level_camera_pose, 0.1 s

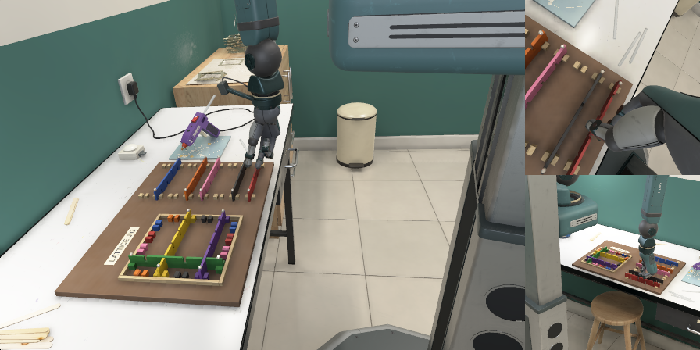R -39 399 746, -21 80 -56, 28 60 75, 0, tips 44 46 119, 20 46 121, 6 40 64. Base. Camera 1219, -4 50 87, 100 8 0
R490600436479580444528560575000t500500500i500500500m500500500 B500500500

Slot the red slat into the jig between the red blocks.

R490601436479580444528560575000
